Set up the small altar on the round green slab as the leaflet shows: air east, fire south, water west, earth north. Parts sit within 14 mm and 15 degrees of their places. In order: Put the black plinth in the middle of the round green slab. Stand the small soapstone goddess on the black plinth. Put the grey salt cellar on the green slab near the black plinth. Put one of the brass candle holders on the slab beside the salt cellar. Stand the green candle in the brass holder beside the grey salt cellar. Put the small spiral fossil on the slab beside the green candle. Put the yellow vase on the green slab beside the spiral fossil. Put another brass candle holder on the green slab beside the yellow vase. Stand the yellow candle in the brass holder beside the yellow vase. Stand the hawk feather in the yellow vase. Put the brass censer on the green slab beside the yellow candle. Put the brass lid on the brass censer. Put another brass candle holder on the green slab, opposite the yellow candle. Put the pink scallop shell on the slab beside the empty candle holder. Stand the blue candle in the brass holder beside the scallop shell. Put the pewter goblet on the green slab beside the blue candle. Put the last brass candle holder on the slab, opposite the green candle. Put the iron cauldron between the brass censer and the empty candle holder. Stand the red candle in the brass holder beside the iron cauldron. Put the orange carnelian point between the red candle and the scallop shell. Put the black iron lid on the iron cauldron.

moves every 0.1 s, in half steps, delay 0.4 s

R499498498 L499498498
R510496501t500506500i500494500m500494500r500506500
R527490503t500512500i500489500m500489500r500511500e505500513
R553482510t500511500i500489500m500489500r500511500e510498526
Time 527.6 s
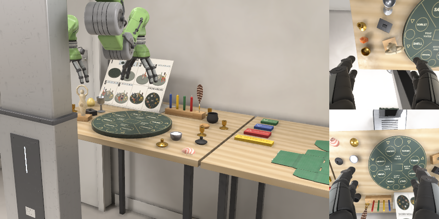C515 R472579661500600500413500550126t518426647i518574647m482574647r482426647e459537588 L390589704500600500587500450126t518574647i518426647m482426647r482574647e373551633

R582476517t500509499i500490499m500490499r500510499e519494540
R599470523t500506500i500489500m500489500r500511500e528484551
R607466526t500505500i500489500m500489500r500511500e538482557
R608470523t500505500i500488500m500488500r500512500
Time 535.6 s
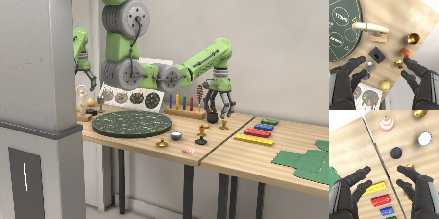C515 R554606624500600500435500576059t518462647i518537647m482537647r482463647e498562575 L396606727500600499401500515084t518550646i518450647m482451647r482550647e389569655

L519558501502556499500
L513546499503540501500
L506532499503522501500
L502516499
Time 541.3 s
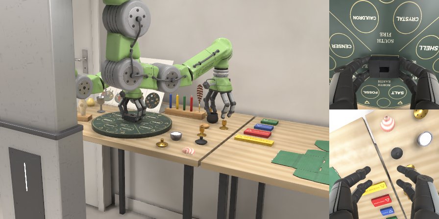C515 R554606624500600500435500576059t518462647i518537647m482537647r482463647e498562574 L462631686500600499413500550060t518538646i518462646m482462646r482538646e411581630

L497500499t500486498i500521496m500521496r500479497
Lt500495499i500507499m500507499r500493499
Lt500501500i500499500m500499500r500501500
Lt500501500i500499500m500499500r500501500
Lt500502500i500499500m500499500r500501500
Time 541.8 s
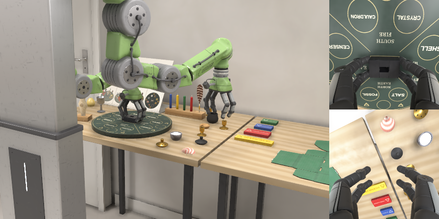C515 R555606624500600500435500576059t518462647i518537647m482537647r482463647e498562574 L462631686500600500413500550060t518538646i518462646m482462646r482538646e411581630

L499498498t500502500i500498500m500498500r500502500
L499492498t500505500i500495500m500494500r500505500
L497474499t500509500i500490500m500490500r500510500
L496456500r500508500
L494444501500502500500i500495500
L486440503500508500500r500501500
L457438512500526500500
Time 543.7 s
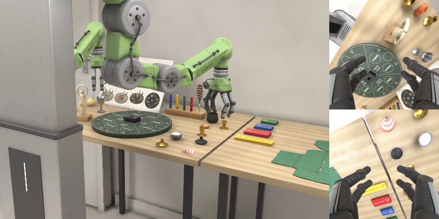C515 R554606624500600500435500576059t518462647i518537647m482537647r482463647e498562574 L415593702501600500496500600084t518550646i518450647m482450646r482550647e394559633

hold
L499500498501500502500
hold
hold
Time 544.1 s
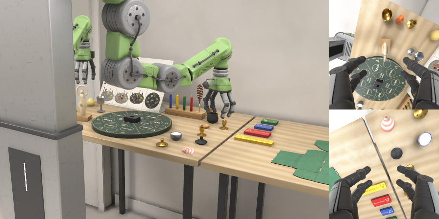C515 R554606624500600500435500576059t518462647i518537647m482537647r482463647e498562574 L404589705501600500519500598084t518550646i518450647m482450646r482550647e390554635

hold
hold
Re501502502 L501522497500498500500t500493500i500506500m500506500r500494500e501506497
L501548497t500488500i500511500m500512500r500489500e501520493
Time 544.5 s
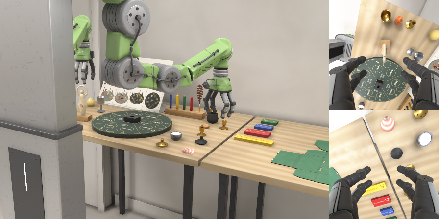C515 R554606624500600500435500576059t518462647i518537647m482537647r482463647e498562574 L404589705500600500519500598084t518550646i518450647m482450646r482550646e390555635

L499576498t500488500i500512500m500512500r500488500e499536489
Re501494502 L499590498i500512500m500512500r500488500e499528494
L499580498t500492500i500512500m500512500r500488500
L499556498t500489500i500512500m500512500r500488500
L498532496t500488500i500512500m500512500r500488500
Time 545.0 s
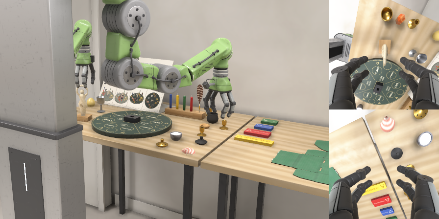C515 R554606624500600500435500576059t518462647i518537647m482537647r482463647e498562575 L404596705500600500519500598068t518541646i518458647m482458646r482543647e390556634

Lt500488500i500512500m500512500r500488500e501526506
Lt500488500i500512500m500512500r500488500e500520504
Lt500488500i500512500m500512500r500488500
Lt500497499i500505498m500505498r500495498
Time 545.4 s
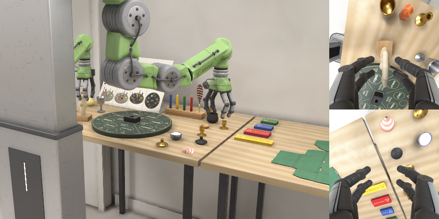C515 R554606624500600500435500576059t518462647i518537647m482537647r482463647e498561574 L404611705500600500519500598042t518529646i518472647m482472647r482528647e390563631

Lt500491496i500515494m500515494r500485494
Lt500483492i500525487m500524488r500476488
Lt500478489i500530484m500527485r500473485
Lm500521488r500479488
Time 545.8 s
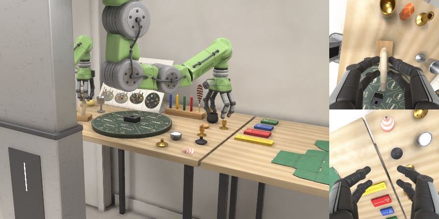C515 R554606624500600500435500576059t518462647i518537647m482537647r482463647e498562574 L404612705500600500519500598014t518515647i518485647m482487646r482514646e390566631

Lt500479490m500521488r500479488
hold
hold
L499480498
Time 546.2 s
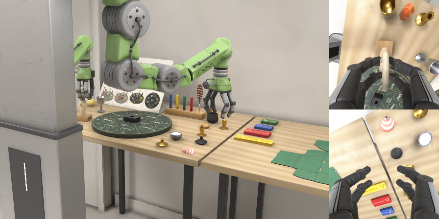C515 R554606624500600500435500576059t518462647i518537647m482537647r482463647e498562574 L404612705500600500519500598010t518514645i518487645m482495642r482505642e390566631

L499460498
L499446498
L503442496
L524448489498504501500
L551460481498508501500
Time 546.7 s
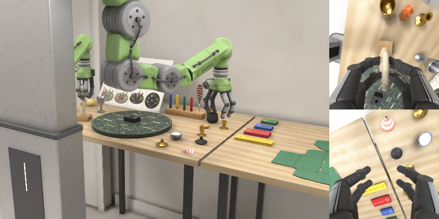C515 R554606624500600500435500576059t518462647i518537647m482537647r482463647e498562574 L404609705500600500518500598010t518514646i518487645m482495642r482505642e390565631

L582470471500512500500
L604478461500516500500
L617484456500518500500
L619486455499520498500
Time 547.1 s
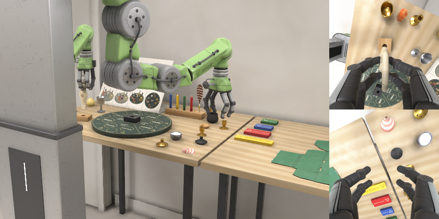C515 R554606624500600500435500576059t518462647i518537647m482537647r482463647e498562574 L408599704500600500520500598010t518514646i518487645m482495642r482505642e391559632

L617488456499520498500
L616490457499518498500
L616494457499518498500
L610498460499518498500
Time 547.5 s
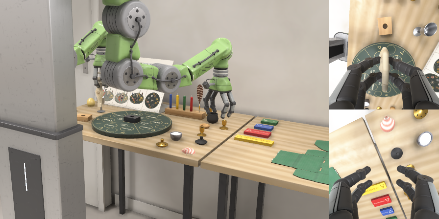C515 R554606624500600500435500576059t518462647i518537647m482537647r482463647e498562575 L430594696499600500532500595010t518514646i518487645m482495642r482505642e397555630

L586508469501514497500
L555520479502510499500
L526532488
L504532495
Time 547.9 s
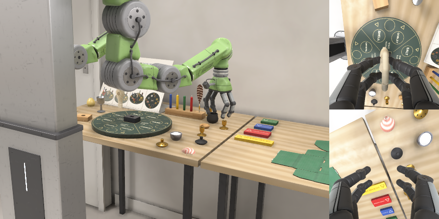C515 R554606624500600500435500576059t518462647i518537647m482537647r482463647e498562574 L455593687499600500545501589010t518514646i518487645m482495642r482505642e407552630

L495522498
hold
hold
hold
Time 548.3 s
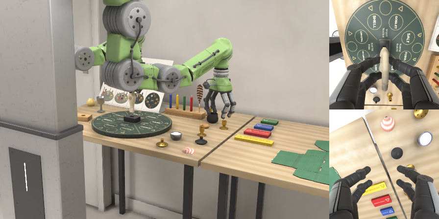C515 R555606624500600500435500576059t518462647i518537647m482537647r482463647e498562574 L466599684499600500550500587010t518514646i518487645m482495642r482505642e414554630

hold
hold
hold
hold
hold
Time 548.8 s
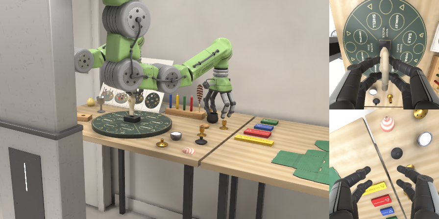C515 R555606624500600500435500576059t518462647i518537647m482537647r482463647e498562574 L466600684500600500550500587010t518514646i518487645m482495642r482505642e413555630

L497498499
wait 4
L501498497500502500500
L501502497
L499508498
L497510499
L497510499
L497510499
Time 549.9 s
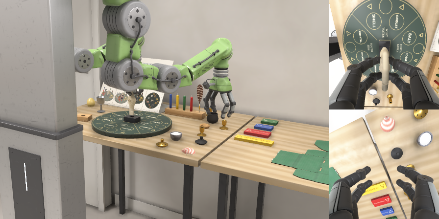C515 R555606624500600500435500576059t518462647i518537647m482537647r482463647e498562574 L466601684500600500551500586010t518514646i518487645m482495642r482505642e413555630

L496508497
L496508497
L497510499
L497510499
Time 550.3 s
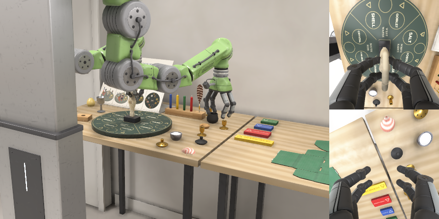C515 R555606624500600500435500576059t518462647i518537647m482537647r482463647e498562574 L466603684500600500551500586010t518514646i518487645m482495642r482505642e413557630

L497508499
L499508498
hold
hold
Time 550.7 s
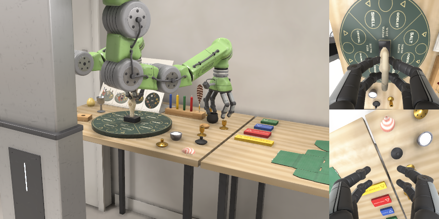C515 R555606624500600500435500576059t518462647i518537647m482537647r482463647e498562574 L466605684500600500551500586010t518514645i518487645m482495642r482505642e413558629

hold
L497500499t500486494i500519492m500514493r500486493
L497502499t500497499i500505499m500504499r500496499
Lt500501500i500499500m500499500r500501500
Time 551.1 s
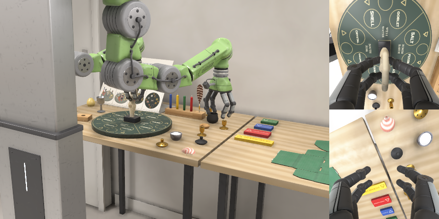C515 R555606624500600500435500576059t518462647i518537647m482537647r482463647e498562574 L466607684500600500551500586010t518514645i518487645m482495642r482505642e413559629

Lt500501500i500499500
L497498499t500502499i500499499m500499499r500501499
L497490499t500502500i500498500m500498500r500502500
L497472499t500507500i500493500m500490501r500510501
L498452496t500513501i500487501m500482503r500518503
